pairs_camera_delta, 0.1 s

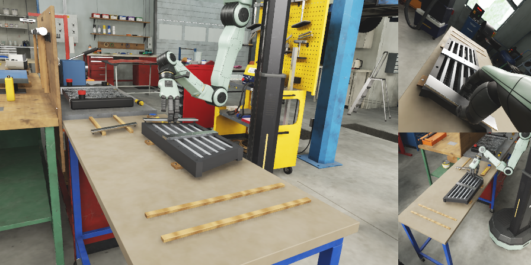R -117 -65 1334, -6 96 27, 18 28 -94, 23, tips 19 32 149, 31 74 150, 8 75 150, -13 51 68. Base. Camera 398, 5 -96 -28

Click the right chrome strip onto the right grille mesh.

position x=+2 y=+2 z=-1 rotation rx=-0.6 ry=+1.5 rz=+0.3 grip=-15 thumb thumb_x=+1 thumb_y=+16 thumb_z=-4 index index_x=-1 index_y=-9 index_z=-2 middle middle_x=+0 middle_y=-7 middle_z=-3 ring ring_x=+0 ring_y=+0 ring_z=+1 | base forward=+0 left=+0 turn_left=+0.0
